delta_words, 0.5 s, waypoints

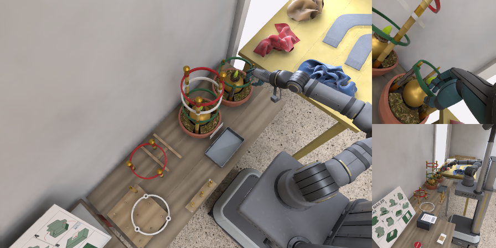R 262 929 582, -23 95 21, -71 -31 63, 17, tips 13 25 104, 20 54 105, 5 55 105. Base. Camera 1106, -1 92 39, 100 2 0

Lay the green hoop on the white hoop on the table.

R right 0 close 14t500507500i500491500m500492500 B500500500
